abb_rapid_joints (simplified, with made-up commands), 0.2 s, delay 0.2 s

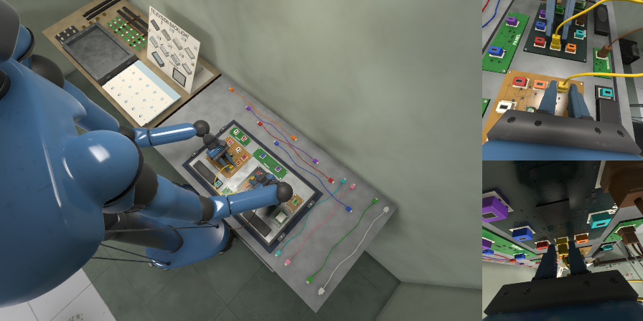R joints 30 6 76 37 -103 -117, 416 -255 63, 0 68 -74, -100 0 0, 25. L joints -30 1 81 43 -64 106, 386 -119 61, 0 -71 -71, -100 1 0, 25. Torso joints 799. Base. Camera 152 -516 1155, 24 31 -92, 71 -71 -6
T_ROB_R: MoveAbsJ [29.6,6.2,76.1,37.3,-103.4,-117.3], v10, fine, tool0;
T_ROB_R: g_MoveTo 24.9;
T_ROB_L: MoveAbsJ [-29.9,1.2,80.7,43.3,-63.5,106.0], v10, fine, tool0;
T_ROB_L: g_MoveTo 24.8;
Set_torso [798.8];
Set_base [0.0,0.0,0.0];

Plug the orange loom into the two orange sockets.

T_ROB_R: MoveAbsJ [34.9,5.9,84.4,38.0,-108.9,-113.9], v300, fine, tool0;
T_ROB_L: MoveAbsJ [-24.9,0.0,90.9,40.1,-78.1,107.5], v300, fine, tool0;
Set_base [-0.1,0.1,0.0];
